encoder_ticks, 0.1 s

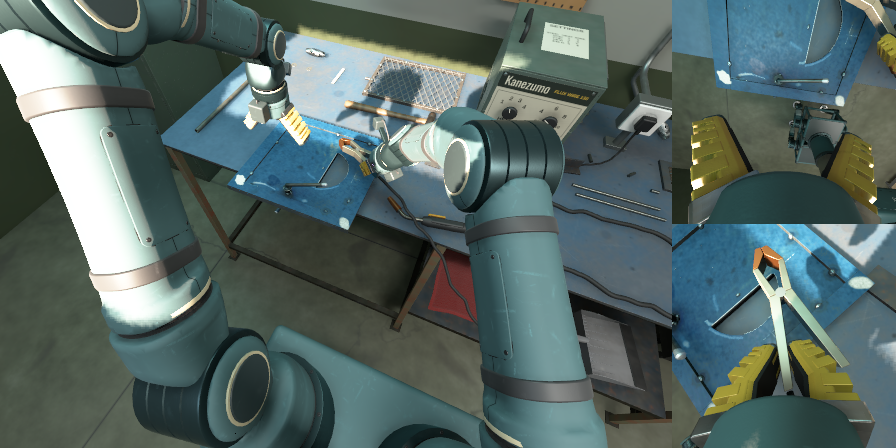R joints -33 72 -16 73 45 20 111, 661 186 950, 32 47 -82, 83 -56 0, 7. L joints 13 23 -4 98 -22 54 -5, 524 371 1104, 0 0 -100, 0 -100 0, 87. Torso joints 186. Camera 75 29 1570, 50 23 -83, 41 -91 0
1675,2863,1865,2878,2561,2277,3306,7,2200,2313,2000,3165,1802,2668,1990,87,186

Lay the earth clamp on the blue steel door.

1600,2911,1821,2838,2584,2260,3401,2,2200,2313,2000,3165,1802,2667,1990,87,186
